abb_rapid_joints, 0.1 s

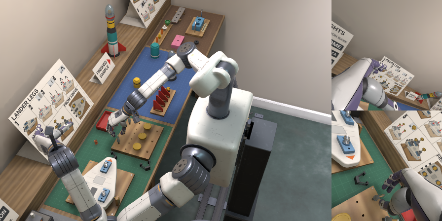R joints 70 49 -100 105 43 -39 45, 536 -152 923, 0 0 -100, 85 53 0, 24, tips 15 27 125, 24 66 125, 6 66 126, -10 40 66, -21 39 59. L joints 45 35 4 113 71 -86 86, 564 223 1358, 21 -94 -26, -93 -27 26, 96, tips 15 12 123, 21 -106 124, 4 -106 125, -13 -107 122, -28 -104 102. Torso joints 819. Camera -85 924 2364, 23 -65 -72, -94 -34 1
T_ROB_R: MoveAbsJ [70.4,49.2,-100.5,104.7,43.0,-39.1,45.2], vmax, fine, tool0;
T_ROB_R: g_MoveTo 23.9;
T_ROB_R: Set_thumb [15.1,27.4,124.5];
T_ROB_R: Set_index [23.8,66.3,125.5];
T_ROB_R: Set_middle [5.9,66.2,125.5];
T_ROB_R: Set_ring [-9.7,40.2,65.8];
T_ROB_R: Set_little [-21.5,39.4,59.2];
T_ROB_L: MoveAbsJ [44.9,35.4,4.4,112.8,70.6,-86.3,85.9], vmax, fine, tool0;
T_ROB_L: g_MoveTo 96.0;
T_ROB_L: Set_thumb [15.0,12.0,123.1];
T_ROB_L: Set_index [21.1,-105.6,124.2];
T_ROB_L: Set_middle [4.0,-106.2,125.3];
T_ROB_L: Set_ring [-12.6,-106.9,121.5];
T_ROB_L: Set_little [-28.2,-104.4,102.2];
Set_torso [819.2];

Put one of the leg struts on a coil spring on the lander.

T_ROB_R: MoveAbsJ [67.7,48.1,-100.3,102.4,40.5,-37.4,45.9], vmax, fine, tool0;
T_ROB_R: g_MoveTo 23.6;
T_ROB_R: Set_thumb [15.0,27.2,124.5];
T_ROB_R: Set_index [23.8,66.6,125.5];
T_ROB_R: Set_middle [6.0,66.0,125.6];
T_ROB_R: Set_ring [-9.7,40.2,65.9];
T_ROB_R: Set_little [-21.3,39.4,59.3];
